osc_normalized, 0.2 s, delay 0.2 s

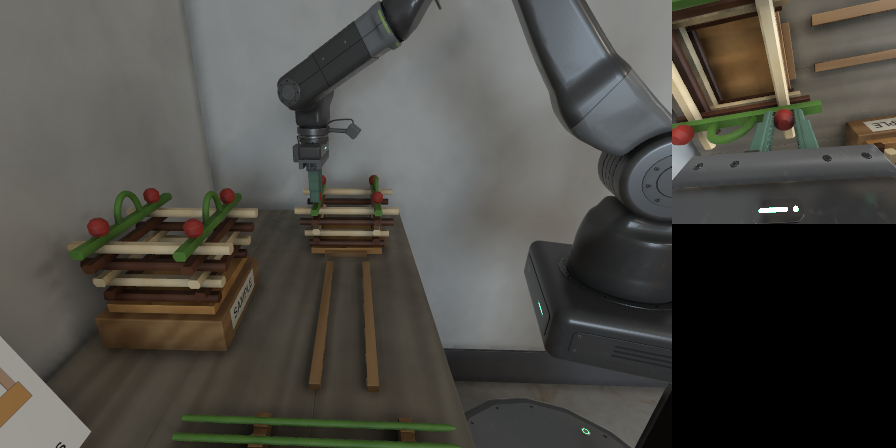R 627 -84 146, 0 0 -100, -21 98 0, 25. Base. Camera 331 597 397, 31 -86 -40, -94 -34 -1

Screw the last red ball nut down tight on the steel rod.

[0.000, 0.000, 0.000, 0.001, 0.001, 0.026, 0.28, 0.000, 0.000, 0.000]
